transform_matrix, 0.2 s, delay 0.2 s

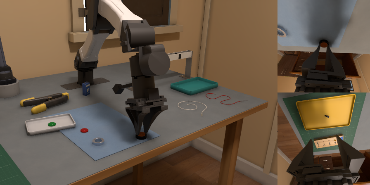R 399 -294 118, -1 2 -100, -7 100 2, 75. L 550 185 23, 31 -7 -95, 22 98 0, 21. Camera 1096 -291 391, -72 61 -34, 64 77 3
right matrix: -0.998 -0.065 -0.007 0.399 -0.065 0.998 0.024 -0.294 0.006 0.024 -1.000 0.118; gripper: 0.075
left matrix: -0.926 0.220 0.306 0.550 0.210 0.975 -0.067 0.185 -0.313 0.003 -0.950 0.023; gripper: 0.021

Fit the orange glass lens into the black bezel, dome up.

right matrix: -0.998 -0.065 -0.007 0.399 -0.066 0.998 0.024 -0.294 0.006 0.024 -1.000 0.118
left matrix: -0.928 0.220 0.300 0.549 0.210 0.975 -0.065 0.185 -0.307 0.003 -0.952 0.025; gripper: 0.027
